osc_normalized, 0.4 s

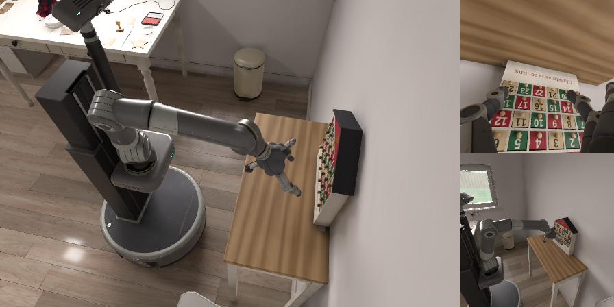R 706 -39 170, 62 17 -76, -27 96 0, 115, tips 0 -69 177, 30 124 157, 0 69 179, -30 124 158. Base. Camera 627 -616 1050, -14 56 -81, 97 24 -1

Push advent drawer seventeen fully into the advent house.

[-0.311, -0.169, -0.019, 0.000, -0.006, 0.092, -1.00, 0.000, -0.064, -0.003, 0.000, 0.000, 0.000, 0.000, 0.072, -0.004, 0.000, 0.000, 0.000, 0.000, 0.000, 0.000]
